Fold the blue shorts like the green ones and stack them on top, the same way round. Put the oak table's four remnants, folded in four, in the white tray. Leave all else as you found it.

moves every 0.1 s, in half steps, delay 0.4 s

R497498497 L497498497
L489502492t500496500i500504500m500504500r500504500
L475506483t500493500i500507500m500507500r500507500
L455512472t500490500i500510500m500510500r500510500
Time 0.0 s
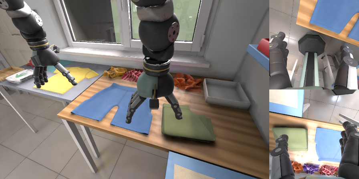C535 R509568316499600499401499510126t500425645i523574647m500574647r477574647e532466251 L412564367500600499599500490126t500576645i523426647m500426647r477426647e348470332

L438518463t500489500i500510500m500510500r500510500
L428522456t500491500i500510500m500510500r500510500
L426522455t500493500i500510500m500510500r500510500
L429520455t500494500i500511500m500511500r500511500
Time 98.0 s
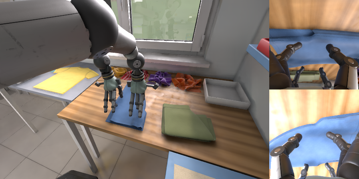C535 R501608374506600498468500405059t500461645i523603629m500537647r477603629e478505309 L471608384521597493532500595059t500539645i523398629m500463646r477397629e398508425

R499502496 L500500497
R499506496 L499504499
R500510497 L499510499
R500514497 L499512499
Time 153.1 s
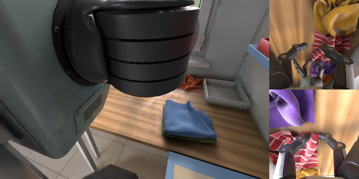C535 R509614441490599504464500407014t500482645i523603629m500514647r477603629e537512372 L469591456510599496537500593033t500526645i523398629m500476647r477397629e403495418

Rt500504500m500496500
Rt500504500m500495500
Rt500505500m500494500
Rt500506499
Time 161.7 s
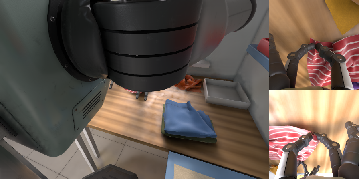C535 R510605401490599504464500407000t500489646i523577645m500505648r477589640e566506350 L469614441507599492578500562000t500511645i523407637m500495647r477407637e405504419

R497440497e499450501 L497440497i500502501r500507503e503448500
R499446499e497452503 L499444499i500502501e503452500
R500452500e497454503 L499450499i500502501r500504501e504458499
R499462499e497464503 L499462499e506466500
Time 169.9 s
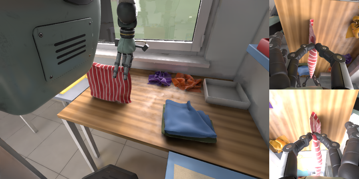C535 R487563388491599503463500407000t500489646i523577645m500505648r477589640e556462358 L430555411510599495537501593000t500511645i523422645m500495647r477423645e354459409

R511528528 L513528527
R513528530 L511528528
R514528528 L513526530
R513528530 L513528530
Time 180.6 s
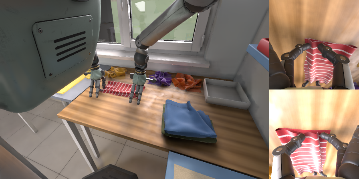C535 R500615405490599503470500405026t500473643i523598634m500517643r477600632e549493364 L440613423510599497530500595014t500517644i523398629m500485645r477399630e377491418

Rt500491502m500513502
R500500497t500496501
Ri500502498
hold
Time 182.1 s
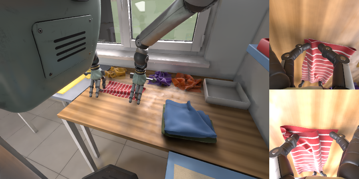C535 R500614405490599503470500405078t500452645i523600632m500548646r477602630e549493364 L440613423510599497530500595017t500518645i523398629m500484646r477397629e377492418

R503498506t500525496i500496503m500457493r500494505
R503500503t500523496i500494504m500465492r500494505
R501500501t500520496i500493505m500479494r500494505
Rt500495502i500508494m500514505r500506495
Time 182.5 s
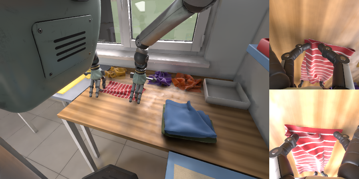C535 R500614406490599503470500405081t500454645i523599632m500553646r477602630e548493364 L440613423510599497530500595017t500518645i523398629m500484646r477397629e377492418

Rt500487503m500523507r500506495
Rt500482503m500524505r500505496
Rt500484501m500517501r500503497
Rt500485501m500517501
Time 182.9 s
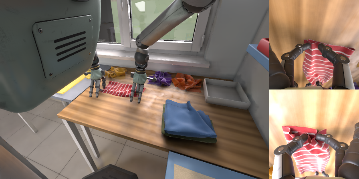C535 R500615407490599503470500405014t500479642i523593637m500510640r477595635e548493364 L440613423510599497530500595017t500518645i523398629m500484646r477397629e377492418

Rt500487500m500519500r500502498
Rm500517500r500504496
Rt500495500m500513499r500504496
hold
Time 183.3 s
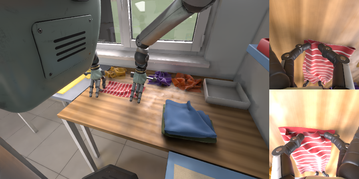C535 R500614407490599503470500405051t500465645i523601631m500533646r477601631e548493364 L440613423510599497530500595017t500518645i523398629m500484646r477397629e377492418

hold
Rm500501500
Rm500499501
Rm500497501
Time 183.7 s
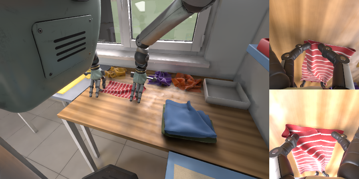C535 R500614407490599503470500405081t500453645i523601631m500551646r477600632e548493364 L440613423510599497530500595017t500518645i523398629m500484646r477397629e377492418

R500498497m500496501
R501494499m500495501
R500488500m500494501
R500480500
R500476500m500497500
R500482500
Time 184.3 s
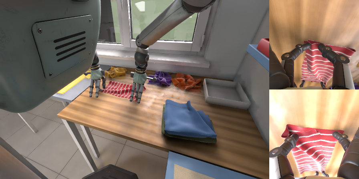C535 R500614407490599503470500405082t500452645i523601631m500552646r477600632e548493364 L440613423510599497530500595017t500518645i523398629m500484646r477397629e377492418

R500490500
R500494500
R501496501
R501498501
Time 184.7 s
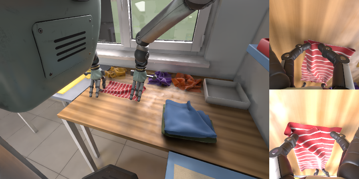C535 R501611408490599503470500405077t500452645i523601631m500547647r477600632e549491364 L440613423510599497530500595017t500518645i523398629m500484646r477397629e377492418

R501500501
hold
R500500500
hold
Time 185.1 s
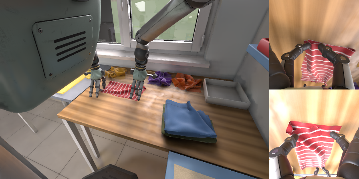C535 R501610408490599503470500405077t500452645i523601631m500546647r477600632e549490364 L440613423510599497530500595017t500518645i523398629m500484646r477397629e377492418

R501500501
hold
hold
R501500499
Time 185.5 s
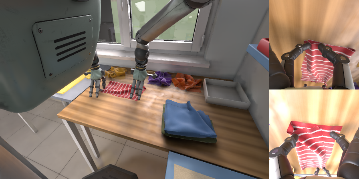C535 R501610409490599503470500405077t500452645i523601631m500546647r477600632e549490364 L440613423510599497530500595017t500518645i523398629m500484646r477397629e377492418

R501502499
R500504497
R500506497
R500508497
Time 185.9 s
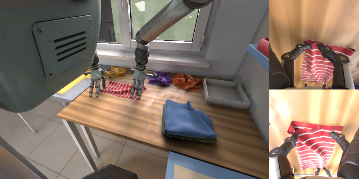C535 R501610409490599503470500405077t500452645i523601631m500546647r477600632e549490365 L440613423510599497530500595017t500518645i523398629m500484646r477397629e377492418

R500510497
R501510499
R501508499
hold
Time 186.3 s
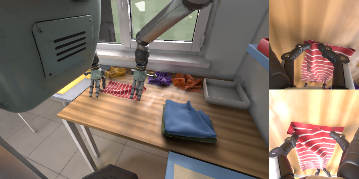C535 R501612409490599503470500405077t500452645i523601631m500546647r477600632e548491365 L440613423510599497530500595017t500518645i523398629m500484646r477397629e377492418

hold
R499498499
hold
hold
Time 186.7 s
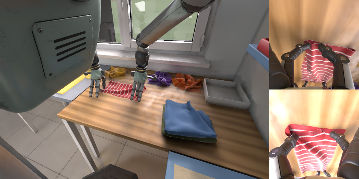C535 R501614409490599503470500405077t500452645i523601631m500546647r477600632e548493365 L440613423510599497530500595017t500518645i523398629m500484646r477397629e377492418

hold
R500492497
R500486497
R501484499
R500486497
R500486497
R500486497
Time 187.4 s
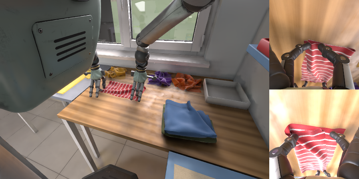C535 R501613409490599503470500405077t500452645i523601631m500546647r477600632e548493365 L440613423510599497530500595017t500518645i523398629m500484646r477397629e377492418

R500490497
hold
hold
hold
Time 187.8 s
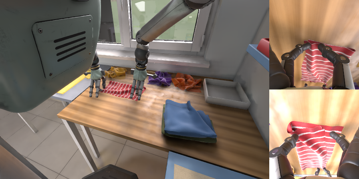C535 R501610409490599503470500405077t500452645i523601631m500546647r477600632e549491364 L440613423510599497530500595017t500518645i523398629m500484646r477397629e377492418

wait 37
Rm500498500r500502498
Rt500520500m500484500
Rt500523500m500486500
Rt500523500m500486500r500503497
Rt500516499m500488500
Rm500488500
Rm500489500
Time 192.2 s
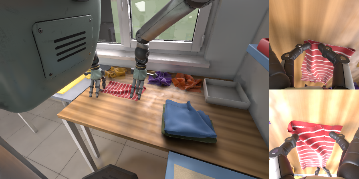C535 R501609409490599503470500405070t500455645i523601631m500542647r477599632e549490364 L440613423510599497530500595017t500518645i523398629m500484646r477397629e377492418

Rt500503500
hold
hold
hold
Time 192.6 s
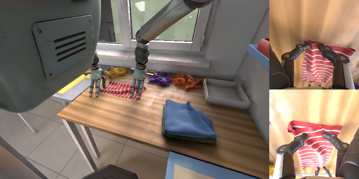C535 R501609409490599503470500405030t500477645i523601631m500525647r477598633e549490364 L440613423510599497530500595017t500518645i523398629m500484646r477397629e377492418

hold
R501504499
R501510499
R500512497
R500512497
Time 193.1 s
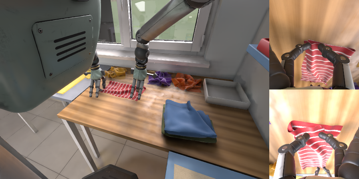C535 R501609409490599503470500405020t500480645i523601631m500518647r477598633e549490364 L440613423510599497530500595017t500518645i523398629m500484646r477397629e377492418

R500512497e490506507
R500512497
hold
hold
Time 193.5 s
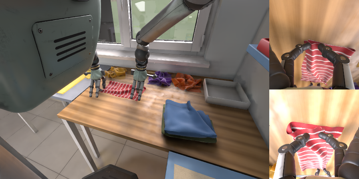C535 R501612409490599503470500405020t500480645i523601631m500518647r477598633e548491364 L440613423510599497530500595017t500518645i523398629m500484646r477397629e377492418

L500498497
hold
Rt500509500m500491500
Rt500520494m500483493
Rm500483493
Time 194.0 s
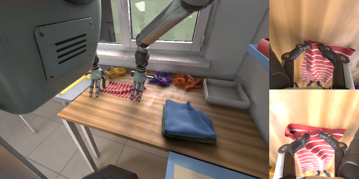C535 R501614409490599503470500405020t500480645i523601631m500518647r477598633e548492365 L440613423510599497530500595017t500518645i523398629m500484646r477397629e377492418

Rm500487494
Rm500491496
Rt500507497
hold
hold
